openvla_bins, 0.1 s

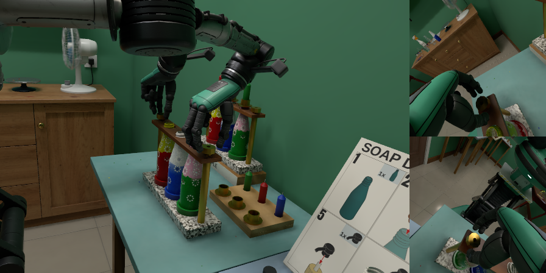R 9 15 666, -9 95 29, -86 8 -51, 39, tips 15 20 124, 23 73 126, 7 73 125, -10 41 66, -22 39 60. L -121 -70 888, -9 95 31, 56 31 -77, 39, tips 15 -20 124, 24 -74 125, 6 -74 125, -10 -41 65, -21 -39 60. Base. Camera 435, 9 -95 -31

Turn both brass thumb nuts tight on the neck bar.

128 129 128 128 130 129 98 128 130 128 128 126 128 128 126 128 128 128 128 128 128 128 128 129 128 128 130 128 99 128 126 128 128 130 128 128 129 128 128 128 128 128 128 128 128 128 128
